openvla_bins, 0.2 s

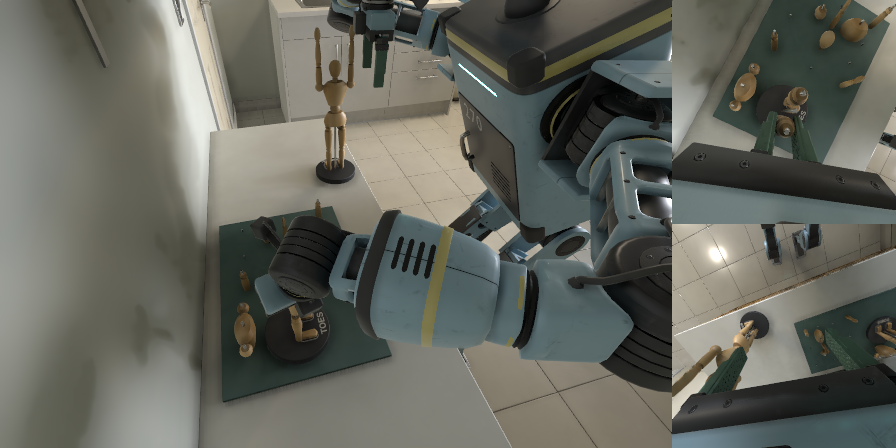R 81 -341 729, 0 72 69, 13 69 -72, 110. L -72 121 544, -21 41 89, 87 -34 36, 21. Base. Camera 629, 0 -72 -69

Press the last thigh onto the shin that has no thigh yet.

128 128 128 128 128 128 255 128 132 132 128 128 128 1 128 128 128
